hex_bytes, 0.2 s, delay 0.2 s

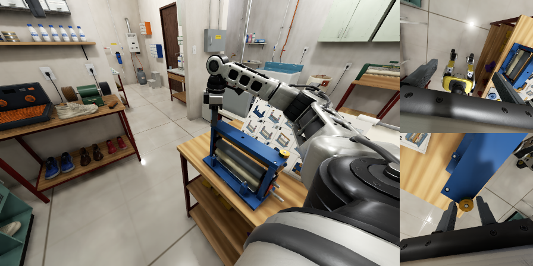R 60 270 488, 0 100 -1, -9 -1 -100, 39. L -245 -37 180, 0 100 0, 77 0 64, 110. Base. Head -40 34. Camera 494, 0 56 83, 100 0 0

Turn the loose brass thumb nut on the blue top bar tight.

8017FD7F88058052B2A49800800800800800800000800800800800800
